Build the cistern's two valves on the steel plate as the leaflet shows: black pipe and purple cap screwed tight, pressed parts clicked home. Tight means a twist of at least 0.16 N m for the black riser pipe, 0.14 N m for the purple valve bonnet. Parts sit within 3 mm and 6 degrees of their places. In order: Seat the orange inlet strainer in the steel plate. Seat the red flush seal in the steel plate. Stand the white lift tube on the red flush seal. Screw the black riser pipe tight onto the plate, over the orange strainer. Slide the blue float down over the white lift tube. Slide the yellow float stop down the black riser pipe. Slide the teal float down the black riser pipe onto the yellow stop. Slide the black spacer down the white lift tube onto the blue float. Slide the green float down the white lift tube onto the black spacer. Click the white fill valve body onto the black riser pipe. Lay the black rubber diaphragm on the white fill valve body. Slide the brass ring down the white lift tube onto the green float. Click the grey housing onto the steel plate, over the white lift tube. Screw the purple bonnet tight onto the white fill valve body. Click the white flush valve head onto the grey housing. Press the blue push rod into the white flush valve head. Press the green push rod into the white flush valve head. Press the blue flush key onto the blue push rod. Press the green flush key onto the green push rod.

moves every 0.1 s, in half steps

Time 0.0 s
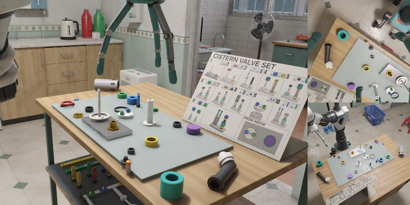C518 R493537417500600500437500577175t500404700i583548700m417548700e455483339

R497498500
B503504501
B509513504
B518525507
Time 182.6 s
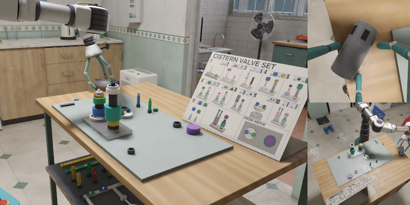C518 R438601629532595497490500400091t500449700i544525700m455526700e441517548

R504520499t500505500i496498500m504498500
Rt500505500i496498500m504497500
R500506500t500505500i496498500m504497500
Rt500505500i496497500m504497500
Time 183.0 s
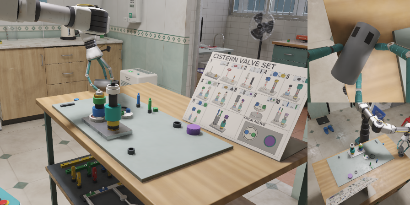C518 R439603629532595497490500400079t500455700i540524700m460523700e441518548

R497498499t500505500i500499500m504498500
Rt500500499m505498500
Rt500503499i496497499m504498499
Rt500508499i489493499m508494499
R497496499t500513499i484491498m511492498
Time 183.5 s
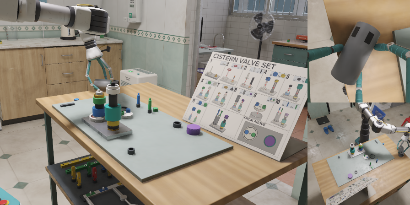C518 R439603629532595497490500400074t500456699i538523699m464522699e441518548

R497494499t500513498i487491498m511492498
R497490499t500513498i490491498m509492498
R498482497501500502500t500512498i492490498m507492498
R497466495i493489498
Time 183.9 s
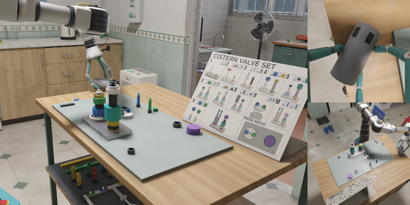C518 R439602629532595497491500400069t500457699i534522699m467521699e441518547

R499448477502500518500m505491499
R501428444505500543500
R508424408507500570500i494489499m504491499
R509432378509500591500
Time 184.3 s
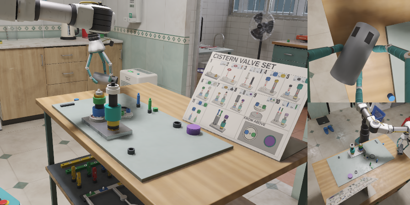C518 R438593623515599499490500400069t500456699i534522699m467520699e448516536

R509448363510500604500i496489499m504491499
R507464357510500611500
R507472357511502613500
R506478359511502613500m502491499
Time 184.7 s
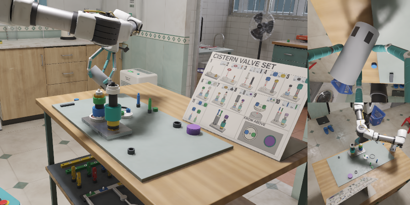C518 R435586601458590504491500400069t500456699i534521699m467520699e456524509

R503484362511502609500
R502494371511500601500
R500508389509500588500i497489498m502491499
R498524412508500572500
